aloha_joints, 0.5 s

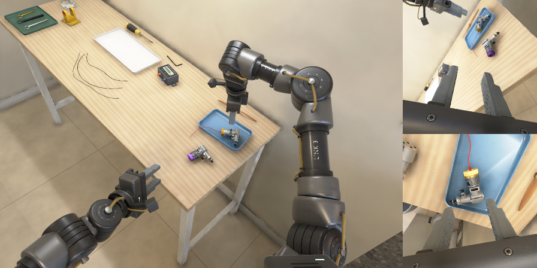R joints 131 50 -143 73 -85 28 -109, 500 -580 132, -7 -5 -100, 50 -86 1, 46. L joints 108 12 -109 107 -5 -8 -147, 494 -177 209, 15 -92 -37, -33 30 -90, 35. Torso joints 652. Camera 173 109 920, 35 -53 -77, -77 -63 9
[1.885, 0.201, -1.897, 1.861, -0.083, -0.132, -2.570, 0.32, 2.288, 0.871, -2.496, 1.271, -1.480, 0.481, -1.904, 0.42, 0.652]

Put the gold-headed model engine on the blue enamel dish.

[1.886, 0.202, -1.897, 1.862, -0.083, -0.133, -2.570, 0.32, 2.317, 0.851, -2.531, 1.271, -1.480, 0.510, -1.908, 0.42, 0.652]
